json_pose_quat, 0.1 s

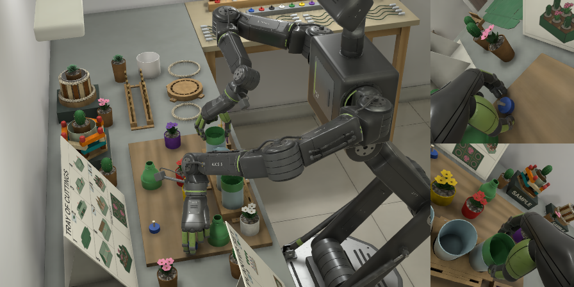R 417 -102 131, 0 -3 -100, 99 -13 0, 56, tips 14 10 124, 23 80 125, 6 82 125, -10 43 56, -22 41 51. L 562 258 33, 1 0 -100, -25 -97 -1, 42, tips 15 -19 124, 23 -76 125, 6 -76 125, -10 -40 66, -21 -39 59. Base. Camera 707 1524 1301, -14 -80 -59, -98 20 -4
{"right": {"position": [0.417, -0.102, 0.131], "rotation": [0.012, 0.751, 0.660, -0.010], "gripper": 0.056, "thumb": [0.014, 0.010, 0.124], "index": [0.023, 0.080, 0.125], "middle": [0.006, 0.082, 0.125], "ring": [-0.010, 0.043, 0.056], "little": [-0.022, 0.041, 0.051]}, "left": {"position": [0.562, 0.258, 0.033], "rotation": [0.003, -0.992, 0.128, -0.003], "gripper": 0.042, "thumb": [0.015, -0.019, 0.124], "index": [0.023, -0.076, 0.125], "middle": [0.006, -0.076, 0.125], "ring": [-0.010, -0.040, 0.066], "little": [-0.021, -0.039, 0.059]}, "base": [0.000, 0.000, 0.000]}

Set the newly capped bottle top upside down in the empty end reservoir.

{"right": {"position": [0.417, -0.102, 0.130], "rotation": [0.011, 0.751, 0.660, -0.011], "gripper": 0.041, "thumb": [0.014, 0.018, 0.124], "index": [0.023, 0.078, 0.125], "middle": [0.006, 0.078, 0.125], "little": [-0.021, 0.041, 0.051]}, "left": {"position": [0.563, 0.258, 0.033], "rotation": [0.003, -0.992, 0.129, -0.004], "gripper": 0.038, "thumb": [0.015, -0.023, 0.124], "index": [0.023, -0.072, 0.125], "middle": [0.006, -0.072, 0.125], "ring": [-0.010, -0.040, 0.067]}}
